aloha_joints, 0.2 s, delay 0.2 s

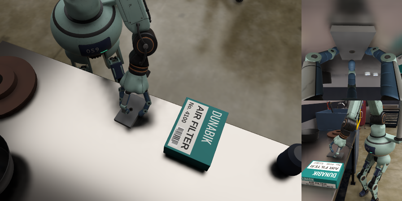R joints -16 25 117 -64 33 60, 488 22 30, 34 -38 -86, 93 25 26, 48, tips 0 -42 147, 36 24 147, -9 5 138. Torso joints 282. Camera 928 -67 811, -49 19 -85, 36 93 0
[-0.273, 0.437, 2.041, -1.121, 0.572, 1.053, 0.34, 0.000, -0.042, 0.147, 0.036, 0.024, 0.147, -0.009, 0.005, 0.138, 0.282]

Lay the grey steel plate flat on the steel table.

[-0.272, 0.442, 2.044, -1.127, 0.567, 1.061, 0.23, 0.000, -0.017, 0.140, 0.014, -0.006, 0.135, -0.010, 0.006, 0.139, 0.282]
